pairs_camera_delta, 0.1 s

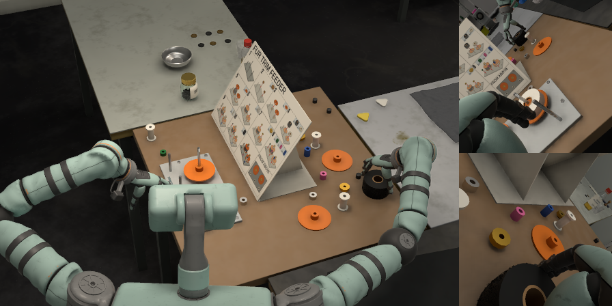R 418 80 1959, -1 73 68, -64 -53 56, 81, tips 12 -10 103, 18 88 105, 4 89 105. L -201 125 1768, 0 73 68, -91 28 -30, 81, tips 13 11 103, 18 -89 104, 4 -89 106. Base. Camera 1428, 0 -73 -68

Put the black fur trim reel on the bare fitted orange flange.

R: position x=+0 y=+0 z=+0 grip=-15 thumb thumb_x=+0 thumb_y=+9 thumb_z=+1 index index_x=+0 index_y=-11 index_z=+1 middle middle_x=+0 middle_y=-12 middle_z=+0 | L: position x=+0 y=+0 z=+0 thumb thumb_x=+0 thumb_y=+0 thumb_z=+0 index index_x=+0 index_y=+1 index_z=+0 middle middle_x=+0 middle_y=+0 middle_z=+0 | base forward=+0 left=+0 turn_left=+0.0
